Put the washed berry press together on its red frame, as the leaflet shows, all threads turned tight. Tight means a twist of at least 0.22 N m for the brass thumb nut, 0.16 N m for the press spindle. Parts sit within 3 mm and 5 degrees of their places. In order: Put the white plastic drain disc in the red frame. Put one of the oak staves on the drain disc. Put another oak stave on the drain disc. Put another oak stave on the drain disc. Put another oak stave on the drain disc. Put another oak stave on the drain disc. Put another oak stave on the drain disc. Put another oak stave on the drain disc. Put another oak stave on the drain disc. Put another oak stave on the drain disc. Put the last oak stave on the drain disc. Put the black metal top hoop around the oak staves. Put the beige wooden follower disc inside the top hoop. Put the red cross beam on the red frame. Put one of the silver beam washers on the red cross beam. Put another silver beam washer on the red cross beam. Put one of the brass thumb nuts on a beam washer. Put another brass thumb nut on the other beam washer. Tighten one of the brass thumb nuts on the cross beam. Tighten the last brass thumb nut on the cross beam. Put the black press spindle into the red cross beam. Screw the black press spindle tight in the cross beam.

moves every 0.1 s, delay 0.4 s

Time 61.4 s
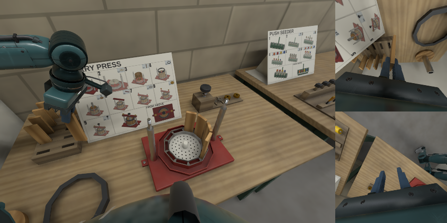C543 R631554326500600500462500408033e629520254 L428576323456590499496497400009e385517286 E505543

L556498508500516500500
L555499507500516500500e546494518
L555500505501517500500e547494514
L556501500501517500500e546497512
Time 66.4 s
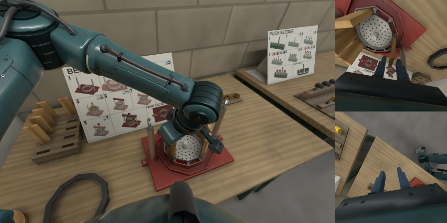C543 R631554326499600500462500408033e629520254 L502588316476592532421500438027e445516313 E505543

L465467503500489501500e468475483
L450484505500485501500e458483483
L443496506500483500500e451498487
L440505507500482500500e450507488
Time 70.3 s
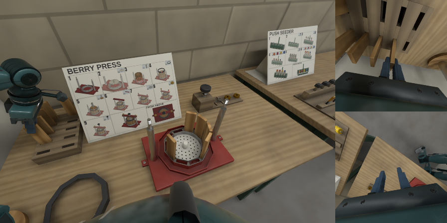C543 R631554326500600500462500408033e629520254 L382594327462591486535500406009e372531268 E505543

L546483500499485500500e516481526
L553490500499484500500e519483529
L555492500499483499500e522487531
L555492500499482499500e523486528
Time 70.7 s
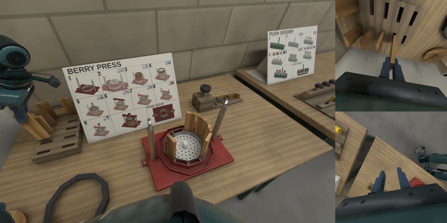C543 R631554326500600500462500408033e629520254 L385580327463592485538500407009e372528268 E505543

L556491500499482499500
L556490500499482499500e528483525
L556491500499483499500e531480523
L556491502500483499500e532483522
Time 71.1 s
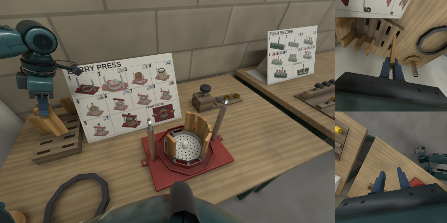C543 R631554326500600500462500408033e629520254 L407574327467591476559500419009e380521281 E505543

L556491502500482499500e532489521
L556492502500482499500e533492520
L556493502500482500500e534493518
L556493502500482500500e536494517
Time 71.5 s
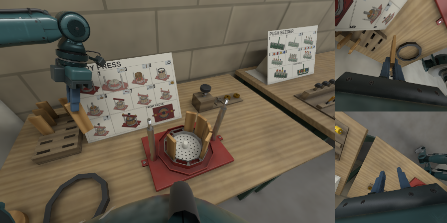C543 R631554326500600500462500408033e629520254 L432570327476591467578498438009e393513292 E505543

L557492501499482500500e536495514
L556491499499483500500e536495512
L555490496498483501500e535499511
L553491494497483501500e533502510
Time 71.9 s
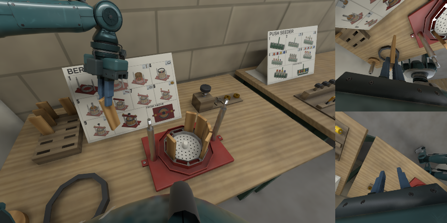C543 R631554326500600500462500408033e629520254 L457566328485591461592498461009e408508301 E505543

L545503493497486500500e527504508
L535517493497489500500
L519533496498493500500
L505543500
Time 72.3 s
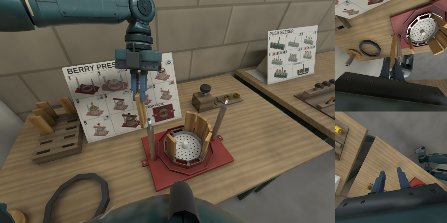C543 R631554326500600500462500408033e629520254 L482562328495590457599499487009e425507307 E505543

L499541501e500517506
L499533500e501512504
L500523500
L500515500
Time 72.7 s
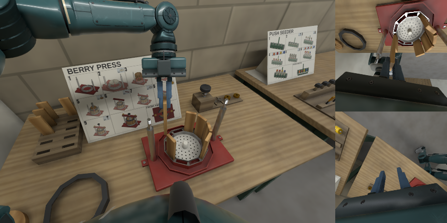C543 R631554326499600500462500408033e629520254 L498569325502588453600500504009e434511311 E505543

L500508500
hold
hold
hold
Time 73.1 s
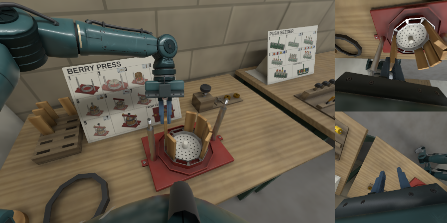C543 R631554326499600500462500408033e629520254 L498584325502588453600500504009e434517313 E505543

L500501500
L501503500
L502505500501500501500
L501505500
L501505499
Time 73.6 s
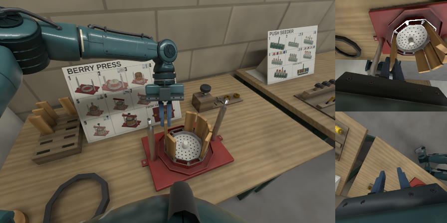C543 R631554326499600500462500408033e629520254 L498586325502588453600500504009e434518313 E505543

L500504500
L500503502
hold
L500502500502500500500
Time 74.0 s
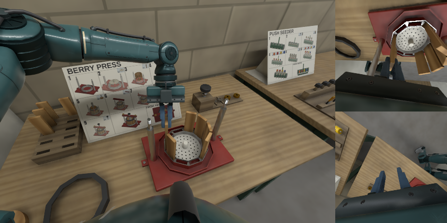C543 R631554326499600500462500408033e629520254 L498588325501589454600501504009e435519314 E505543

L500503498504500500500
L500504498504500500500
L500505498503500500500
L500505498503500500500
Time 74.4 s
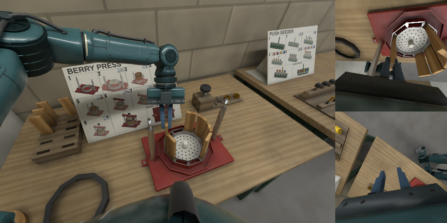C543 R631554326499600500462500408033e629520254 L498589325502588453600501504009e435520314 E505543

L500504498
L500505499501500500500
L500506499501500500500
L500506500
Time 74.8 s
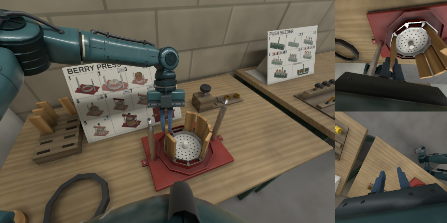C543 R631554326499600500462500408033e629520254 L498591324502591458600500504009e434519314 E505543

hold
L500501500
hold
hold
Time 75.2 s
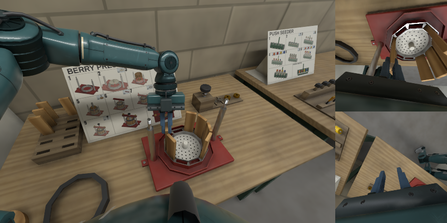C543 R631554326499600500462500408033e629520254 L498593324502592460600500504009e434519314 E505543

L500501500500500500518
hold
hold
hold
hold
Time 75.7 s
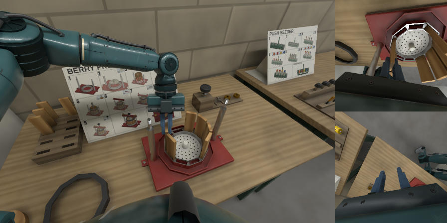C543 R631554326499600500462500408033e629520254 L498594324502592460600500504009e434520314 E505543

hold
L500494500
L499481500e500488497
L498467501500501500500e498481494
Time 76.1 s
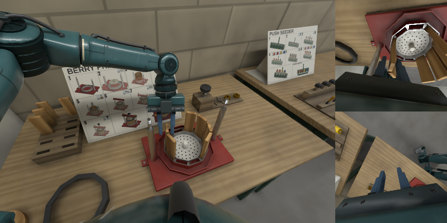C543 R631554326499600500462500408033e629520254 L498594324502592460600500504027e434520314 E505543

L496454500e495477492
L489447501501503500500e489475489
L476449503502507500500e482476487
L462460505503512500500e474482486
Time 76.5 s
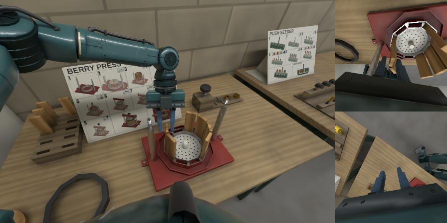C543 R631554326499600500462500408033e629520254 L498588324501592460600500504027e433517313 E505543

L448476508505516500500e465490485
L440489511506518499500e459497484
L438493513506519499500e459501483
L439494515506520499500e461504482
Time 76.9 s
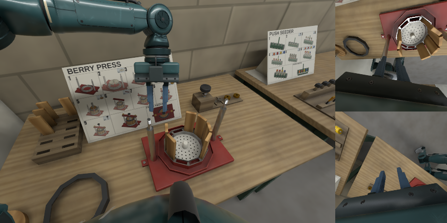C543 R631554326499600500462500408033e629520254 L490566325499593463600500496027e428507308 E505543

L439494517506520498500e463507481
L440494520505520498500e466508480
L441494522505519498500e470509481
L442494524506519497500e474510483
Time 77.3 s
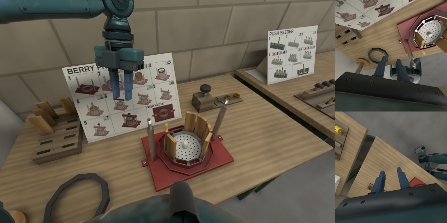C543 R631554326499600500462500408033e629520254 L464561330491596473595500469027e411505301 E505543

L443494526506520496500e478510484
L444494528505520496500e484509488
L445493530505519496500e489508493
L447495532505519496500e494507498
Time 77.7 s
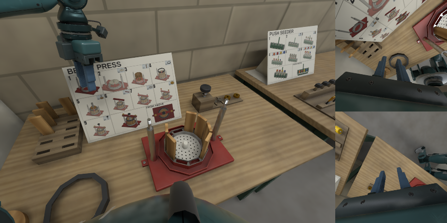C543 R631554326499600500462500407033e629520254 L438558339489598484582499442027e396508292 E505543

L448500534504520496500e500506503
L453512532503518496500
L463533527503514496500
L474550521503510498500
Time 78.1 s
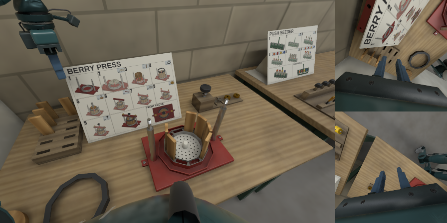C543 R631554326499600500462500407033e629520254 L413555351493600494561499421027e388512286 E505543

L482558515502506499500
L489559510501504499500e499521505
L495557505e499517503
L499548502e498518501
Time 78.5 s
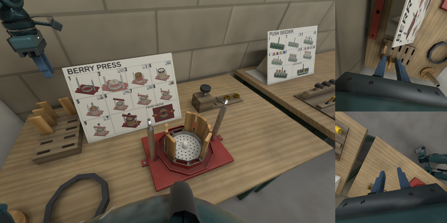C543 R631554326500600500462500408033e629520254 L394564363499600499540499408027e388518289 E505543

L500534501e499513501
L500520501
hold
hold
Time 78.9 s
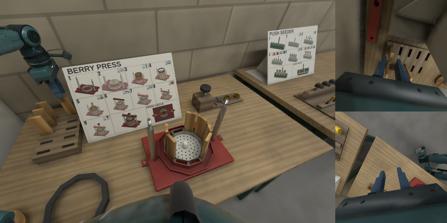C543 R631554326499600500462500408033e629520254 L390589366500600499535499406027e387527291 E505543

L500500500
hold
L500500500500500500473
hold
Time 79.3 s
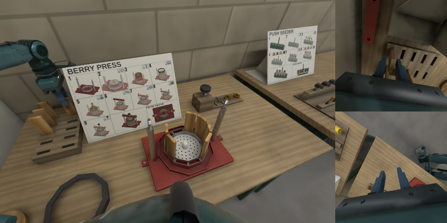C543 R631554326500600500462500407033e629520254 L390596366500600500535500406027e387531292 E505543

hold
hold
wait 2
L500494500
L500482500
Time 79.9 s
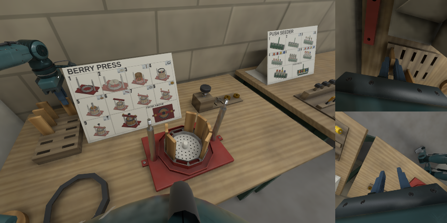C543 R631554326499600500462500408033e629520254 L390596366500600500535500406010e387531292 E505543

L500467500
L500453500
L503446496500501500500
L508445487500502501500e497477490
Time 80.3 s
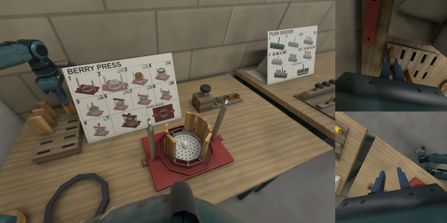C543 R631554326500600500462500408033e629520254 L390595366500600500535500406009e387531292 E505543

L512447477499503501500e493477484
L516449471499504500500e491482481
L518453467499504500500e490486480
L521458464499504500500
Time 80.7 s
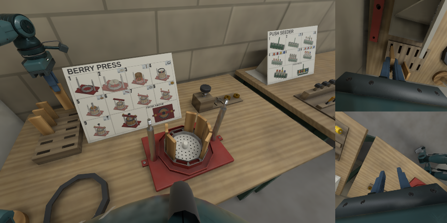C543 R631554326500600500462500408033e629520254 L391576366500600500534500406009e387524291 E505543

L527469460499505500500
L533488455499507501500
L538502454499507501500
L543507457499507500500e492503487
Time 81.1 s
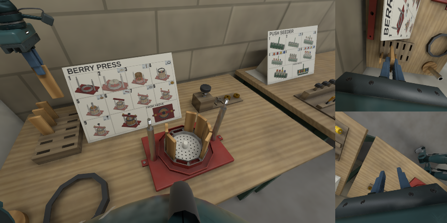C543 R631554326499600500462500408033e629520254 L397553354499600500529500404009e383516282 E505543

L547507460499508500500e498497494
L549507462499508500500e502495500
L550507464499508500500e506492506
L552507467499508500500e512487512
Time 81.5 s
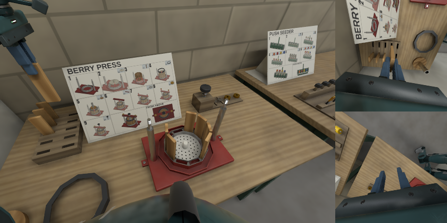C543 R631554326499600500462500408033e629520254 L412546335497600500520501402009e378516274 E505543

L555507472499508500500e518482518
L557507478499508500500e527478525
L559507482499508500500e535476529
L560507484499508500500e542476530
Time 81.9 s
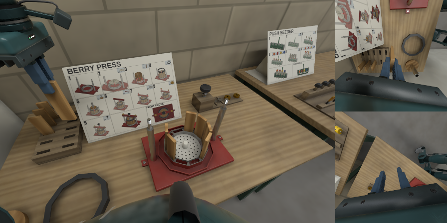C543 R631554326500600500462500408033e629520254 L433548319496600501508501400009e378514273 E505543

L562507487499508500500e548478530
L562507493499507500500e554482529
L563507498500507499500e557486527
L563506502500507499500e559491524
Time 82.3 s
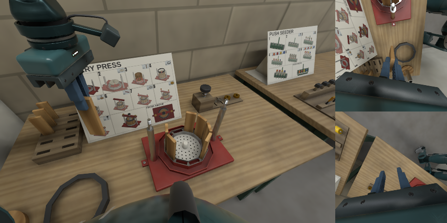C543 R631554326500600500462500407033e629520254 L457551308495600501496501400009e390504283 E505543

L563507503500507500500e561496520
L563509504500507500500e562500515
L553520504500506499500e551507513
L531541502500504499500e532516514
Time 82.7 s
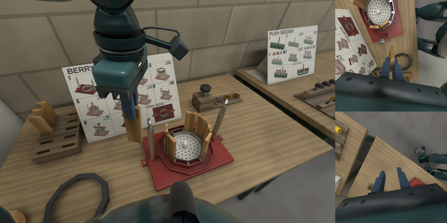C543 R631554326500600500462500408033e629520254 L484554305493600501485500401009e413495296 E505543

L513554501e517521514
L504556501e510523513
L502547500e507520510
L501533499e505514507
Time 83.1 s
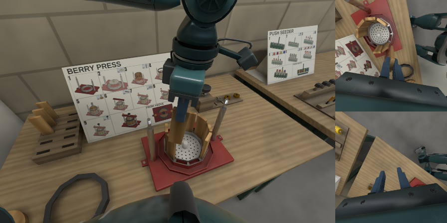C543 R631554326499600500462500408033e629520254 L509559307492600502475500403009e439495303 E505543

L500519500
L500508500
hold
hold
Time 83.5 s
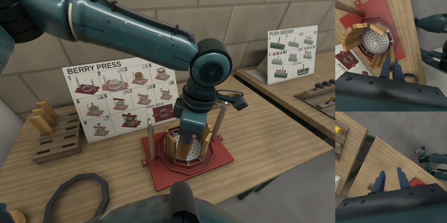C543 R631554326500600500462500408033e629520254 L513581307493600502473500404009e445504308 E505543

hold
L501501501
L501503503
L502505503499500500500
L502505502
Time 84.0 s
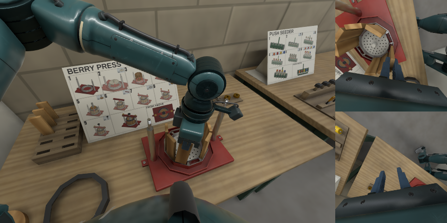C543 R631554326499600500462500407033e629520254 L513586307493600502473500404009e446507310 E505543

L501504501
L501503500
L501502499500500499500
L500502499500500498500
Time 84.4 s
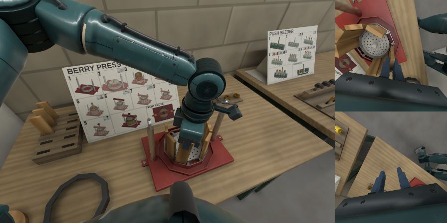C543 R631554326499600500462500408033e629520254 L513588308493600502473500404009e446508310 E505543

L499502500499500498500
L498503501499500497500
L497504501499500497500
L497504501499500497500
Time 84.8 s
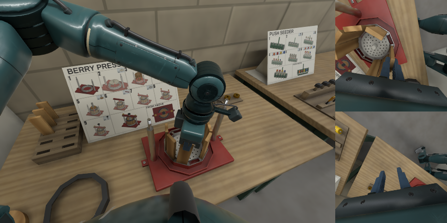C543 R631554326499600500462500408033e629520254 L514589308494600501473500404009e447509310 E505543

L498504500499500498500
L499505500
L499506500500500499500
L499506500
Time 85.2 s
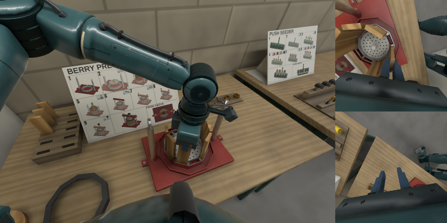C543 R631554326499600500462500408033e629520254 L513591308498600500473500404009e443510311 E505543

L499504501
hold
L500501500
hold
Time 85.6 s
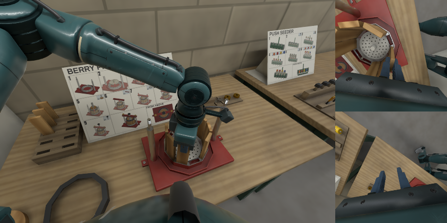C543 R631554326499600500462500408033e629520254 L512593308500600500473500404009e442511312 E505543

hold
L500501500500500500518
hold
hold
hold
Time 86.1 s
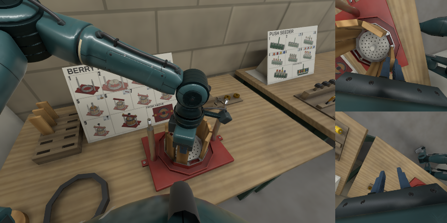C543 R631554326500600500462500408033e629520254 L512594308501600500473500404009e441512312 E505543

hold
hold
L500494500
L500481500e497488495
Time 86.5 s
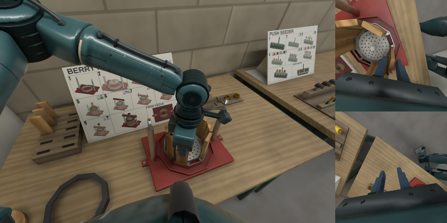C543 R631554326499600500462500408033e629520254 L512594308501600500473500404027e441512312 E505543

L497466500e492482492
L492454502500499500500e484479490
L483449504500498500500e475478487
L471449506500496500500e466480484
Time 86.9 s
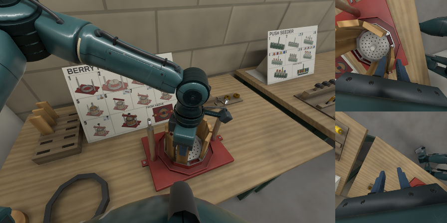C543 R631554326499600500462500408033e629520254 L512592308501600500473500404027e441512312 E505543

L460455508500495500500e458486483
L453465510499494500500e454492482
L448478512499493501500e452500481
L443492513500492501500e450508480
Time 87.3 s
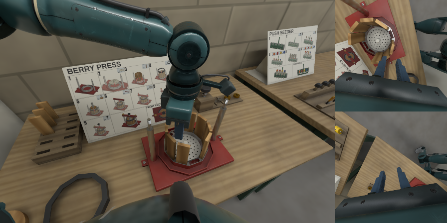C543 R631554326499600500462500407033e629520254 L506571310501600500476500403027e434502307 E505543

L439504514500491501500e449515479
L438511514500491501500e452520477
L439514514500492501500e456523475
L440514515500492501500e459524473
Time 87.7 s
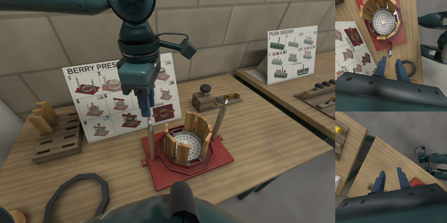C543 R631554326499600500462500408033e629520254 L485558314501600500486500401027e414499299 E505543

L440515515500492500500e464524472
L439515514500492501500e469524472
L439515514500492501500e474524473
L440515515500492501500e478523474
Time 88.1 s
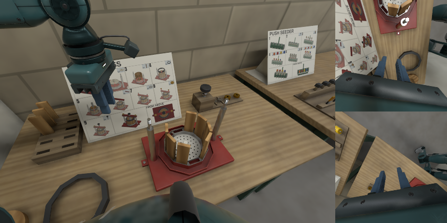C543 R631554326499600500462500408033e629520254 L458562320501600500499500400027e392507288 E505543

L439515515500491501500e483520476
L439515514500491501500e486518478
L439514514500492501500e490515483
L439515515500492501500
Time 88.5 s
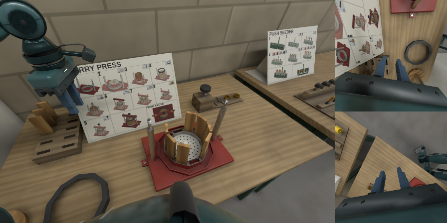C543 R631554326499600500462500407033e629520254 L431569326501600500511500401027e378518276 E505543

L439515515500491501500
L439515515500492501500
L449522513501493501500
L470537508
